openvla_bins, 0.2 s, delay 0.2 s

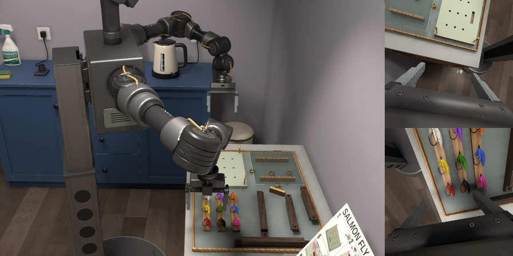R 47 261 1460, -1 87 49, 100 2 -2, 110. L 135 -83 1972, -1 100 4, -100 -1 0, 110. Base. Camera 1850, 1 -88 -48

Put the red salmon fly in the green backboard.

128 138 134 128 128 128 255 128 128 128 128 128 128 255 128 128 128
